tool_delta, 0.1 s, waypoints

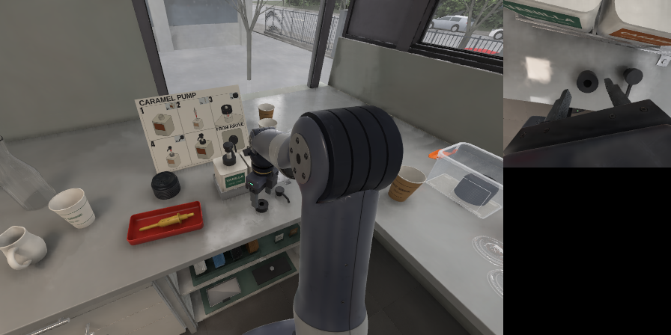R 34 535 482, 0 100 0, 62 -1 78, 66. Base. Head -10 40. Camera 590, 0 64 77, 100 0 0

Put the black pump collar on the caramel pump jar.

R500500506500500500500 B501500500 E502500
